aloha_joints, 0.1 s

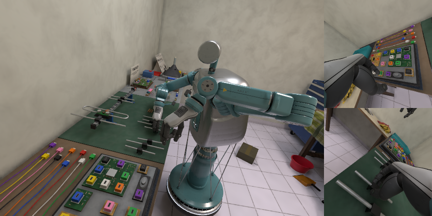R joints 71 14 -74 112 53 -72 15, 403 88 810, 0 0 -100, 26 97 0, 15, tips 15 30 125, 24 60 126, 7 60 126. L joints 61 120 -33 131 86 -68 58, 385 471 1016, 0 0 -100, -86 -50 0, 21, tips 15 -22 124, 15 -72 125, 7 -43 74. Torso joints 192. Base. Camera 490 955 1376, -11 -89 -44, -99 5 14
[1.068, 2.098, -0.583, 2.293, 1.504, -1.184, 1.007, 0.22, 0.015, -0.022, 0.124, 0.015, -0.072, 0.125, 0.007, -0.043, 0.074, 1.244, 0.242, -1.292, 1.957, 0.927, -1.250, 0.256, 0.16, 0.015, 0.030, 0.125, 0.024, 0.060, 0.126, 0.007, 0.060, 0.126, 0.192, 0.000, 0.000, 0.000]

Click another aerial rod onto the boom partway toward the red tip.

[1.068, 2.098, -0.583, 2.293, 1.504, -1.184, 1.007, 0.21, 0.015, -0.022, 0.124, 0.015, -0.072, 0.126, 0.007, -0.043, 0.074, 1.244, 0.242, -1.292, 1.956, 0.927, -1.250, 0.256, 0.00, 0.018, 0.053, 0.117, 0.022, 0.052, 0.123, 0.006, 0.051, 0.121, 0.192, 0.000, 0.000, 0.000]
